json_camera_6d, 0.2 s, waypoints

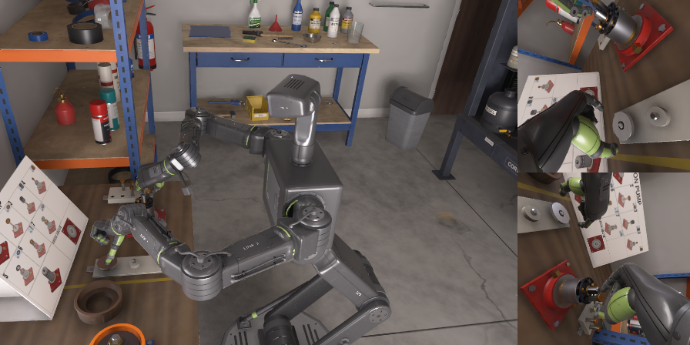R -371 61 1432, -32 44 84, -90 12 -41, 13, tips 15 27 124, 15 66 126, 6 44 74, -10 40 66, -21 39 60. L -461 235 1289, -44 85 29, 49 49 -72, 47, tips 15 -5 124, 15 -89 126, 6 -44 74, -10 -40 66, -21 -39 60. Base. Camera 992, 6 -84 -54
{"right": {"position": [-0.371, 0.061, 1.432], "rotation": [0.278, 0.892, -0.356, -0.904, 0.118, -0.410], "gripper": 0.013, "thumb": [0.015, 0.027, 0.124], "index": [0.015, 0.066, 0.126], "middle": [0.006, 0.044, 0.074], "ring": [-0.010, 0.040, 0.066], "little": [-0.021, 0.039, 0.060]}, "left": {"position": [-0.461, 0.235, 1.289], "rotation": [0.756, 0.175, 0.631, 0.487, 0.492, -0.721], "gripper": 0.047, "thumb": [0.015, -0.005, 0.124], "index": [0.015, -0.089, 0.126], "middle": [0.006, -0.044, 0.074], "ring": [-0.010, -0.040, 0.066], "little": [-0.021, -0.039, 0.060]}, "base": [0.000, 0.000, 0.000]}

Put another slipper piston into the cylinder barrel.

{"right": {"position": [-0.371, 0.061, 1.433], "rotation": [0.278, 0.892, -0.356, -0.904, 0.118, -0.410], "gripper": 0.007, "thumb": [0.015, 0.031, 0.124], "index": [0.016, 0.060, 0.126], "middle": [0.006, 0.044, 0.074], "ring": [-0.010, 0.040, 0.066], "little": [-0.021, 0.039, 0.060]}, "left": {"position": [-0.461, 0.235, 1.289], "rotation": [0.756, 0.175, 0.630, 0.487, 0.492, -0.721], "gripper": 0.047, "thumb": [0.015, -0.005, 0.124], "index": [0.015, -0.089, 0.126], "middle": [0.006, -0.044, 0.074], "ring": [-0.011, -0.040, 0.066], "little": [-0.021, -0.039, 0.060]}, "base": [0.000, 0.000, 0.000]}
